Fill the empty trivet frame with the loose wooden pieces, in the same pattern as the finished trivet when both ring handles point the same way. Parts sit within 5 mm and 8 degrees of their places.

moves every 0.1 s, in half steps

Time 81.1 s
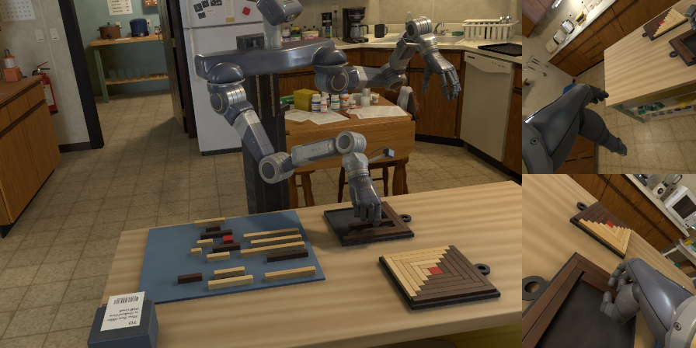C522 R564668544505600501512500401004t518533607i519559608m506544566r490541559l478541553e500647613 L641605650500600500458500591096t515512623i521394624m504394625r487393622l472396602e623604732

R500516497
R503508494
R506500495
R504500496t500502499
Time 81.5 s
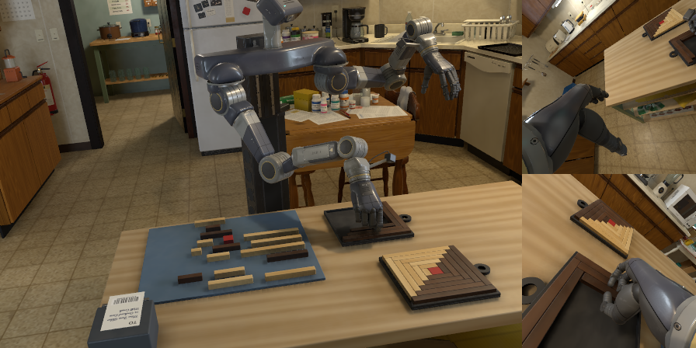C522 R565671542505600501512500401004t518533607i519559608m506544566r490541559l478541553e500647613 L641605650500600500458500591096t515512623i521394624m504394625r487393622l472396602e623604732

Rt500501500i500499500
Rt500499500i500501500
Rt500498500i500503500
Rt500496501i500504500
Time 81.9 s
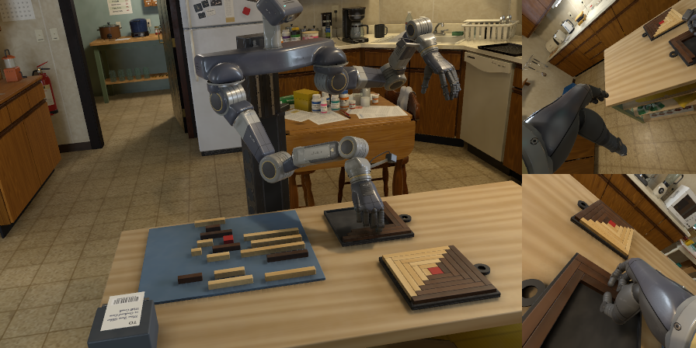C522 R566671542505600501512500401005t518532607i519560608m506544566r490541559l478541553e500646613 L641605650500600500458500591096t515512623i521394624m504394625r487393622l472396602e623604732

Rt500497500i499505500
hold
Ri499503500
Ri500501500
hold
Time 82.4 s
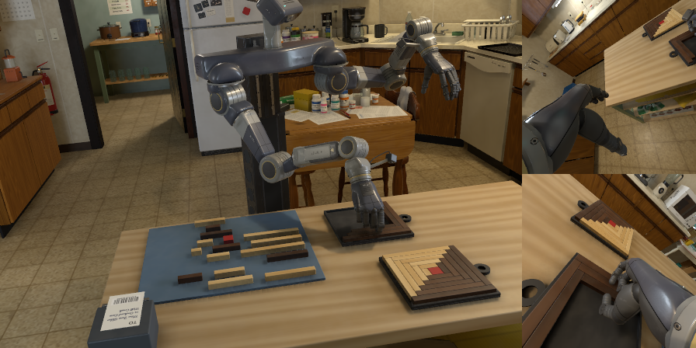C522 R566671542505600501512500401011t518529607i518565608m506544566r490541559l478541553e500646613 L641605650500600500458500591096t515512623i521394624m504394625r487393622l472396602e623604732

hold
R499488501
R494480500
R472476490m500499503r500500502l500499502
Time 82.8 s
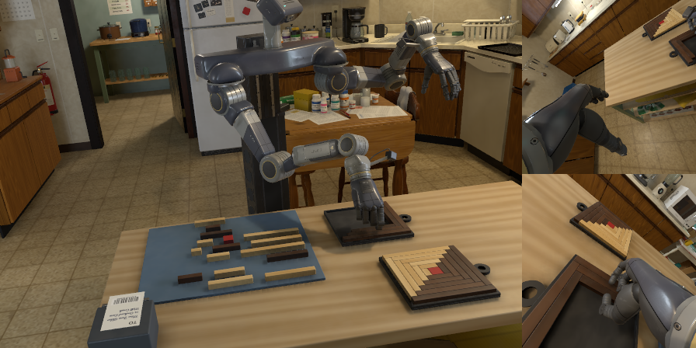C522 R565668542505600501512500401011t518529607i518565608m506544567r490541559l478541553e501646612 L641605650500600500458500591096t515512623i521394624m504394625r487393622l472396602e623604732

R444476478m500499505r500500504l501498503e475506485
R414478466m500500506e460514483
R390480458r500501503l501499503
R379484455m500500503r500500502l500500502
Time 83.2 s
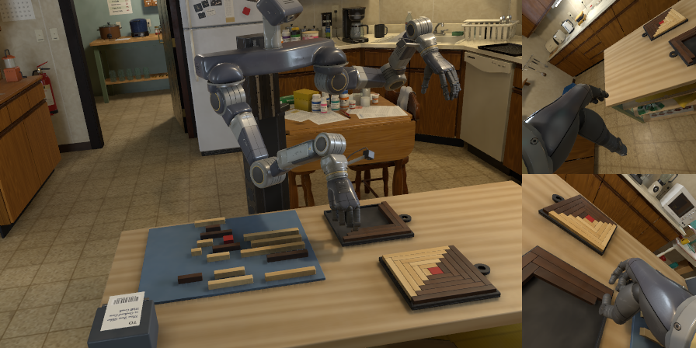C522 R545664533505600501512500401011t518529607i518565608m506544573r490541563l479539557e492649610 L641605650500600500458500591096t515512623i521394624m504394625r487393622l472396602e623604732

R380488453499498501500r500500502l500500502
R381494455l500500502
R381498455r500499502
R388502456501500501500
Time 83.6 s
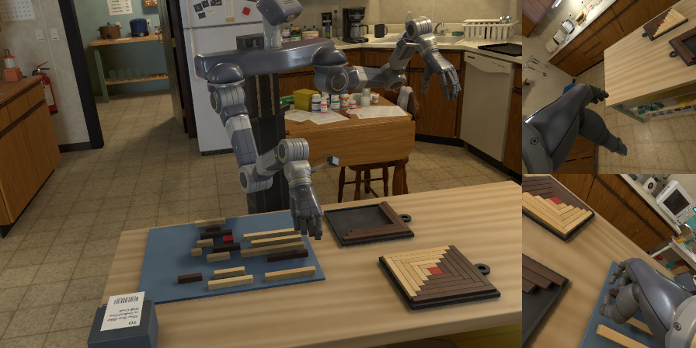C522 R519663522504600500513500401011t518529607i518565608m506543574r490541565l479539559e482652607 L641605650500600500458500591096t515512623i521394624m504394625r487393622l472396602e623604732

R398506461
R419510469
R443512480
R469508490
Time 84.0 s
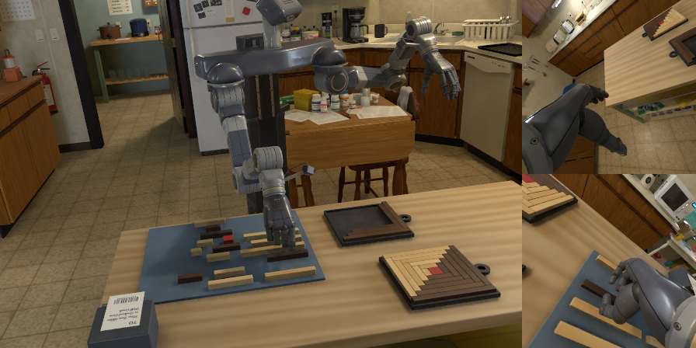C522 R503665516504600501513500401011t518529607i518565608m506543574r490540566l479539559e476652605 L641605650500600500458500591096t515512623i521394624m504394625r487393622l472396602e623604732

hold
hold
hold
hold
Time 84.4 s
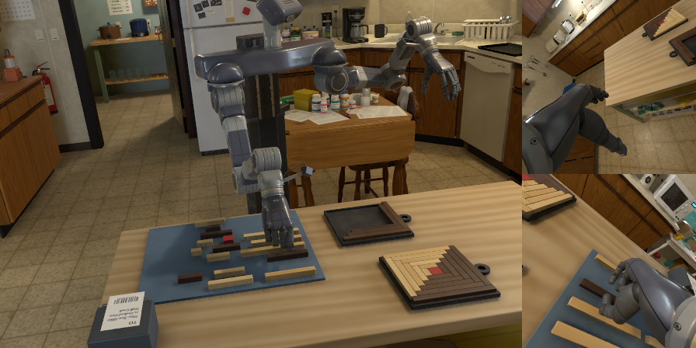C522 R503665516504600501513500401011t518529607i518565608m506543574r490540566l479539559e475652605 L641605650500600500458500591096t515512623i521394624m504394625r487393622l472396602e623604732

R501512501
R501526501499498499500
R501526501
R499520501
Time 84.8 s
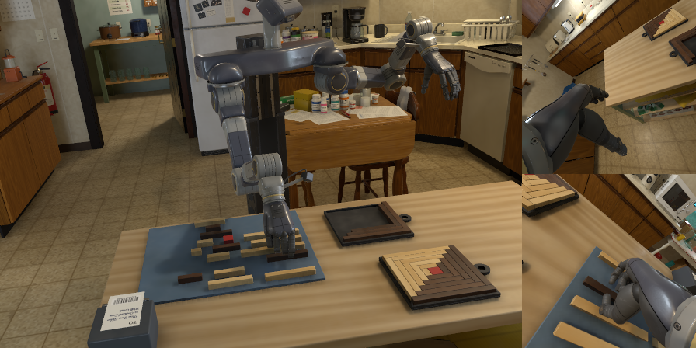C522 R504670516504600500514500401011t518529607i518565608m506543574r490540566l479539559e475654607 L641605650500600500458500591096t515512623i521394624m504394625r487393622l472396602e623604732

R497512500
R497504500
hold
R499500501t500504500i500496500
Rt500505500i500495500
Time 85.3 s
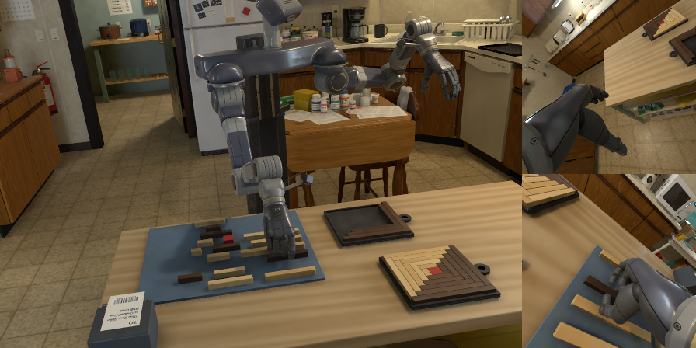C522 R504671516504600500514500401010t518529607i518565608m506543574r490540566l479539559e475654608 L641605650500600500458500591096t515512623i521394624m504394625r487393622l472396602e623604732

Ri500495500
Ri500495500
Ri501495500
Rt500498499i500499499
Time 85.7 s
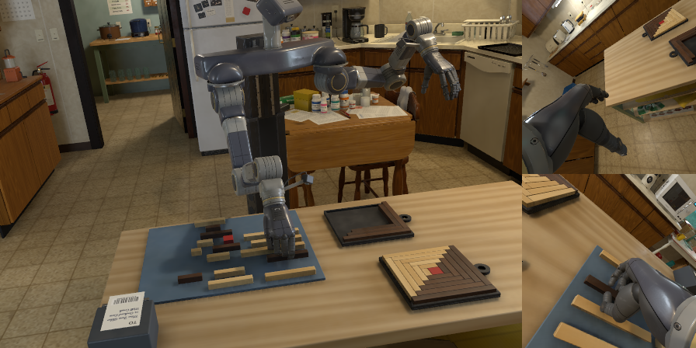C522 R504671516504600500514499401004t518533607i518560608m506543574r490540566l479539559e475654608 L641605650500600500458500591096t515512623i521394624m504394625r487393622l472396602e623604732

Rt500501498i500498498m500500498r500500498l500501498
Rm500500497r500500497l500500497
Rt500503499i500497499m500500497
Ri501496499m500500497r500500497l500500498
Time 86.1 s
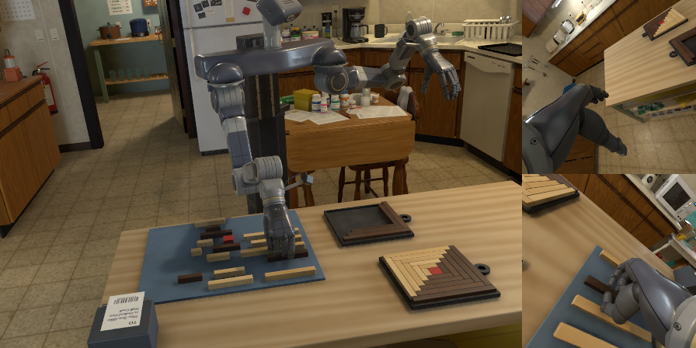C522 R504671516504600500514500401004t518533606i518560608m506543571r490540563l479539557e475654608 L641605650500600500458500591096t515512623i521394624m504394625r487393622l472396602e623604732

Rm500500497r500500497l501501498
Rm500500497l501501498
Rm500500497r499501498l500501498
hold
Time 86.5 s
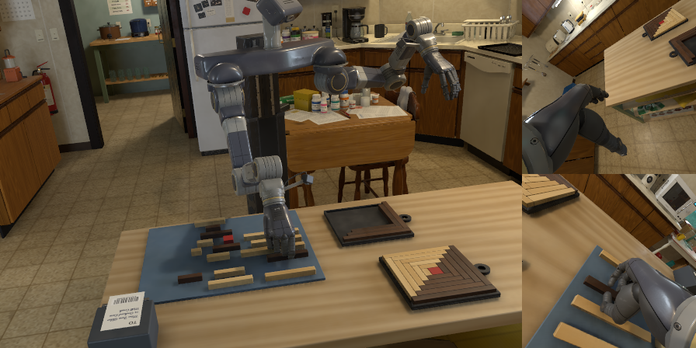C522 R504671516504600500514500401004t518532607i519559608m506543568r490540561l479540555e475654608 L641605650500600500458500591096t515512623i521394624m504394625r487393622l472396602e623604732

R497492503
R497484503
R497472500
R501464501500498500500
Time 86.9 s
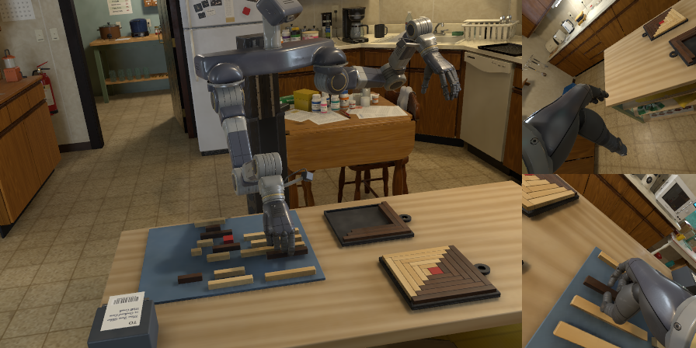C522 R504668516504600500514500401004t518533607i519559608m506543567r490541560l478541554e475654607 L641605650500600500458500591096t515512623i521394624m504394625r487393622l472396602e623604732

R514470512501490499500
R533480524501478499500
R554484537500462500500
R569486548500452500500
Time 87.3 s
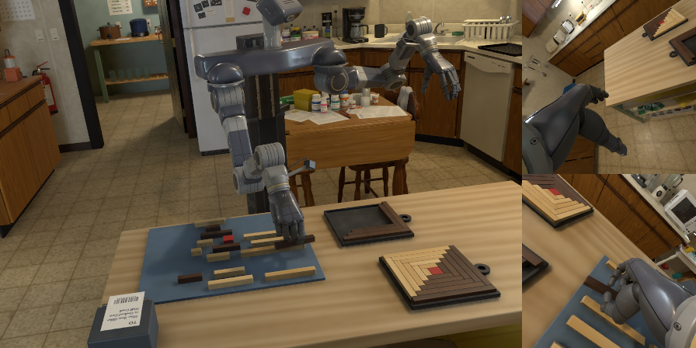C522 R511663521504600501530500405004t518533607i519559608m506543567r490541560l478541554e476653606 L641605650500600500458500591096t515512623i521394624m504394625r487393622l472396602e623604732

R575488551501448499500
R576490552501448499500
R576492552501448499500
R576494552501448499500
